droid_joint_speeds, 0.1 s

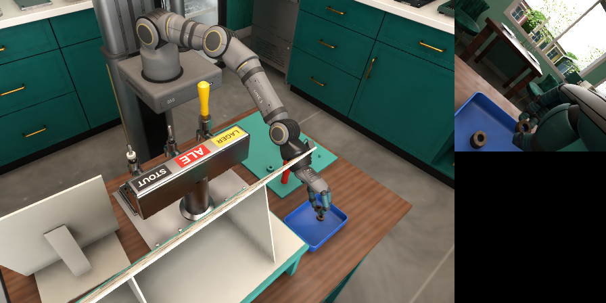R joints -19 78 -32 48 12 5 25, 762 35 74, 34 -6 -94, 93 -16 34, 14, tips 13 24 104, 20 51 106, 5 52 105. Torso joints 554. Base. Camera 968 -458 747, -54 46 -71, 63 77 2

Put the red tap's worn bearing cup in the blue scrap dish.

[0.01, 0.08, -0.02, -0.06, 0.02, -0.02, 0.02, 1.00, 0.000, 0.000, 0.000, 0.000, 0.000, 0.000, 0.000, 0.000, 0.000, 0.000, 0.000, 0.000, 0.00]
